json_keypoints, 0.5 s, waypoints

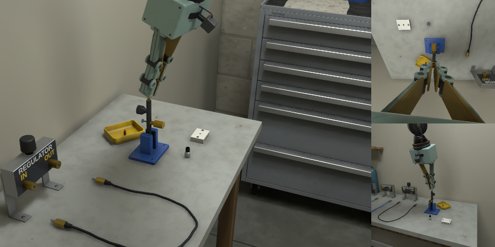R 775 -370 183, 34 -5 -94, 16 99 0, 5. Camera 373 479 606, 30 -82 -48, -93 -36 3
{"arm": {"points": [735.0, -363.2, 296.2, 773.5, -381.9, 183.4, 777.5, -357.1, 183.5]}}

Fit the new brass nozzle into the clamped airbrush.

{"arm": {"points": [735.3, -363.4, 287.7, 774.1, -379.5, 174.9, 777.2, -359.8, 174.9]}}
